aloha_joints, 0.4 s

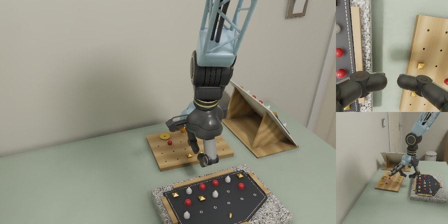R joints 8 48 -11 102 20 25 -19, 736 -196 75, 12 -3 -99, 97 -23 12, 13, tips 0 -19 158, 30 121 161, 0 18 161, -30 121 160. Torso joints 594. Camera 204 274 640, 71 -49 -52, -57 -82 0
[0.139, 0.833, -0.194, 1.776, 0.343, 0.441, -0.331, 0.09, 0.000, -0.019, 0.158, 0.030, 0.121, 0.161, 0.000, 0.018, 0.161, -0.030, 0.121, 0.160, 0.594]

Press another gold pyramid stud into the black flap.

[0.199, 0.929, -0.201, 1.571, 0.323, 0.558, -0.344, 0.09, 0.000, -0.019, 0.157, 0.030, 0.123, 0.158, 0.000, 0.017, 0.161, -0.030, 0.125, 0.156, 0.594]
